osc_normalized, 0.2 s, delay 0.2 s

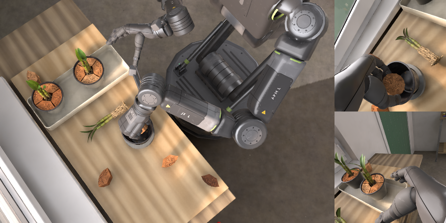R 405 -120 148, 77 13 -62, 17 -99 0, 96, tips 15 -12 123, 21 106 124, 4 106 125, -13 107 122, -28 104 102. L 516 103 105, -13 20 -97, -98 15 16, 34, tips 15 -12 124, 15 -78 126, 6 -45 63, -10 -42 56, -22 -42 51. Base. Camera 617 386 1239, -18 -23 -96, -78 62 0

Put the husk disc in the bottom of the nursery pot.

[0.000, 0.000, 0.000, 0.000, 0.000, 0.000, -1.00, 0.000, 0.000, 0.000, 0.000, 0.000, 0.000, 0.000, 0.000, 0.000, 0.000, 0.000, 0.000, 0.000, 0.000, 0.000, -0.001, 0.001, -0.004, 0.000, 0.000, 0.000, 0.58, -0.009, 0.070, 0.007, -0.006, -0.065, 0.010, 0.000, 0.000, 0.000, 0.000, 0.000, 0.000, 0.000, 0.000, 0.000, 0.000, 0.000, 0.000]
